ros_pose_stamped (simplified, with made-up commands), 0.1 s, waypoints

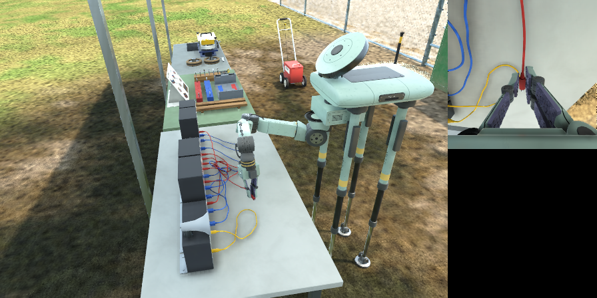R 642 308 902, -4 15 -99, -96 -28 0, 12. Base. Camera 831 1345 1808, -7 -85 -53, -99 12 -7
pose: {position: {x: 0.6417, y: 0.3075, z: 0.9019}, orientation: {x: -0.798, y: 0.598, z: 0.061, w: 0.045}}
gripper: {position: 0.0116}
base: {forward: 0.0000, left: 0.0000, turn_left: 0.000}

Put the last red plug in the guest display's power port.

pose: {position: {x: 0.6331, y: 0.2520, z: 0.9406}, orientation: {x: -0.643, y: 0.762, z: 0.050, w: 0.059}}
gripper: {position: 0.0000}
base: {forward: -0.0004, left: 0.0006, turn_left: 0.000}
